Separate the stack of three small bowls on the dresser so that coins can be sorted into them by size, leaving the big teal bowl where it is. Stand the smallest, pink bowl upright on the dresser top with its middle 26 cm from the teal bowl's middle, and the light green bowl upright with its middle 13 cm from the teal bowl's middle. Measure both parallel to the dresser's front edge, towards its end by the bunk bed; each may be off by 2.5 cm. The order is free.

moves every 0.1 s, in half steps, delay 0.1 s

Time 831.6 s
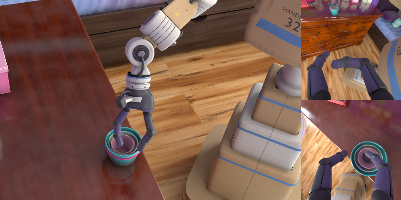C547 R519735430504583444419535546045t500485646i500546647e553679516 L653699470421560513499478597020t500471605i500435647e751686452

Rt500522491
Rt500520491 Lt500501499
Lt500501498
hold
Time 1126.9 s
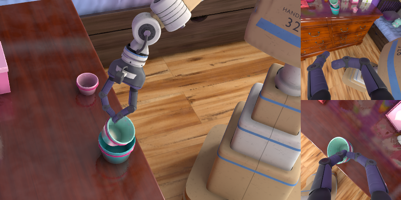C547 R502723444470587460410489543000t500483647i500496637e555668518 L653699470421560513499478597020t500472603i500435647e751686452

R502498508 Lt500499502
hold
hold
R504496507
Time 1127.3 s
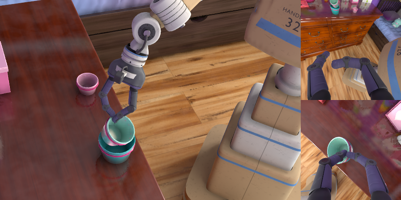C547 R502723444470587460410489543000t500483647i500496637e555668518 L653699470421560513499478597020t500471605i500435647e751686452

R504492507 Lt500501498
R504490507
R504488507 Lt500501498
R502488508
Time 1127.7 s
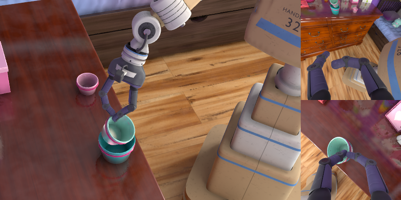C547 R502722445470587460410489543000t500483647i500496637e555668518 L653699470421560513499478597020t500472603i500435647e751686452

R503486510
R503486512 Lt500500501
R501486513500498500500 Lt500499502
R500486516
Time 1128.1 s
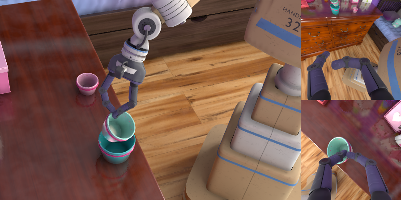C547 R501720445470587460410489543000t500483647i500496637e555666519 L653699470421560513499478597021t500472603i500435647e751686452

R500488519 Lt500499502
R500492523500498500500 Lt500500501
R498492524
R497494525500498500500 Lt500501498
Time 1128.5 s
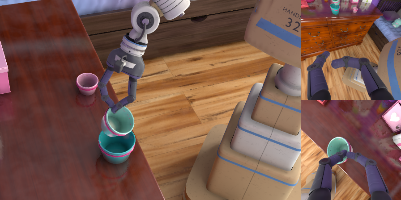C547 R501718449471587460410489541000t500483647i500496637e551663523 L653699470421560513499478597020t500471605i500435647e751686452

R498496527500496500500 Lt500501497
R498496527
R498498527500498500500 Lt500500499
R498500527500498500500
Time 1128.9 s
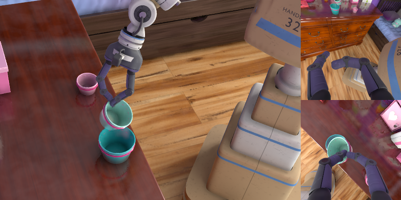C547 R499717453471587459409488540000t500483647i500496637e546661531 L653699470421560513499478597021t500472602i500435647e751686452

R498502527500496500500 Lt500500501
R497502525
R497502525499498498500 Lt500500502
R498504524499498498500 Lt500499502
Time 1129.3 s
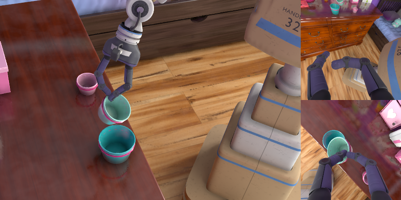C547 R498718458472587459408488538000t500483647i500496637e541660537 L653699470421560513499478597020t500472603i500435647e751686452

R497506523500498500500
R497508523500498500500
R499510522500498500500 Lt500500498
R498512520500496500500
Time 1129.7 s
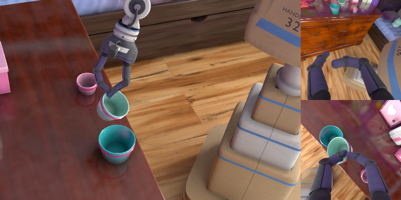C547 R497720463473587458408488536000t500483647i500496637e537661543 L653699470421560513499478597020t500471605i500435647e751686452

R497512518 Lt500501498
R499514517
R500514516
R499514514500498500500 Lt500500501
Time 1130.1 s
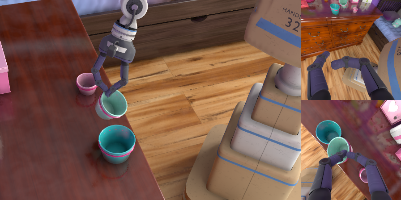C547 R496724466473587458407488535000t500483647i500496637e534663547 L653699470421560513499478597020t500472603i500435647e751686452

R500512512 Lt500500502
R501512509 Lt500499502
R501512509
R501512509
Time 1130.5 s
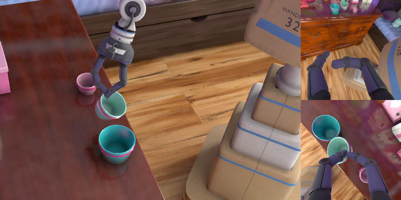C547 R495728468474587458407488534000t500483647i500496637e532665549 L653699470421560513499478597020t500471605i500435647e751686452

R501510506
R503510505500498500500 Lt500501498
R503510505
R501508506 Lt500501498
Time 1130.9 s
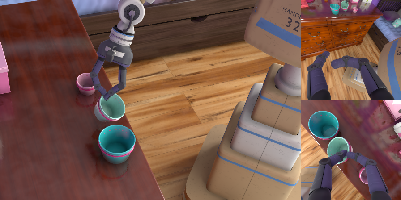C547 R495731469474587458406488533000t500483647i500496637e531666550 L653699470421560513499478597020t500471604i500435647e751686452

R501504506
R502504503
Lt500500501
R504498502
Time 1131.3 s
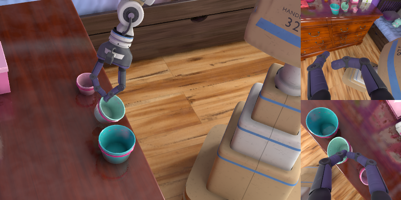C547 R495733469474587458406488533000t500483647i500496637e531667551 L653699470421560513499478597021t500472602i500435647e751686452

R504498502 Lt500499502
Lt500499502
hold
hold
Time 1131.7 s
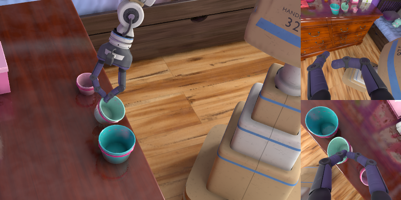C547 R495733469474587458406488533000t500483647i500496637e531667551 L653699470421560513499478597020t500471605i500435647e751686452

Lt500501498
R502494499
hold
R502494499
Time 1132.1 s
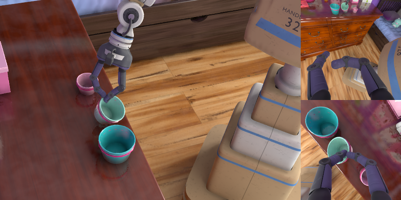C547 R495733469474587458406488533000t500483647i500496637e531667550 L653699470421560513499478597020t500472603i500435647e751686452

R503496501
Lt500500501
hold
Lt500499502
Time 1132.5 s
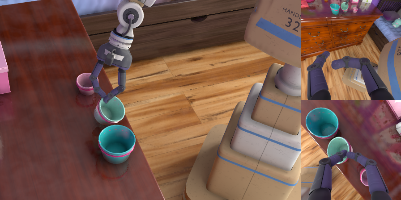C547 R495733469474587458406488533000t500483647i500496637e531667550 L653699470421560513499478597020t500472604i500435647e751686452

R502500503499500498500
R500504504498500497500
R499508503498500497500 Lt500500498
R499508503497500495500 Lt500501497
R499508505498500492500
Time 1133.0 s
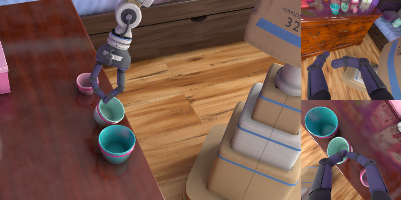C547 R494735469476587457406491533000t500483647i500496637e530669551 L653699470421560513499478597020t500471604i500435647e751686452

R494506506497500490500
R492508507495500487500
R491508508494500485500 Lt500500501
R489508509494500485500 Lt500500502
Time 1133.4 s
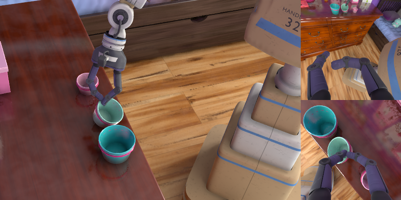C547 R492737470484587454406500534000t500483647i500496637e530671551 L653699470421560513499478597021t500472602i500435647e751686452

R488508507495500487500 Lt500499502
R488508507495500487500 Lt500499502
R488508507495500487500
R488510507495500487500
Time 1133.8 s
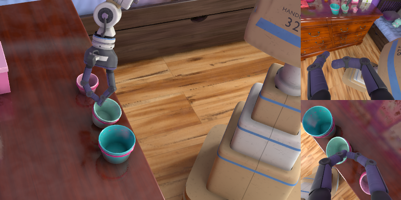C547 R489740471493587451406512533000t500483647i500496637e529674549 L653699470421560513499478597020t500471605i500435647e751686452

R492508507496500489500 Lt500501498
R492506507496500489500
R494506506497500490500 Lt500501498
R496504505496500493500
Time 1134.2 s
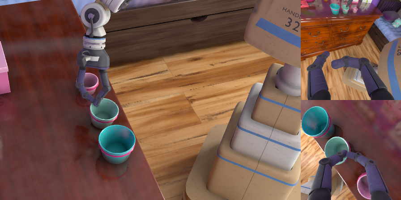C547 R487742472502585448408522533000t500483647i500496637e530677545 L653699470421561513499478597020t500472603i500435647e751686452

R500502504497500495500
R500500504498500497500 Lt500500501
R502500503
Lt500499502
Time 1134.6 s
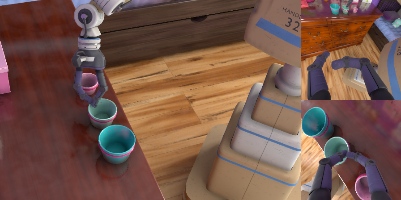C547 R486743472505584446409526532000t500483647i500496637e531679544 L653699470421561513499478597020t500472603i500435647e751686452

R504496502500500500500
R504496502
Lt500500498
Lt500501498
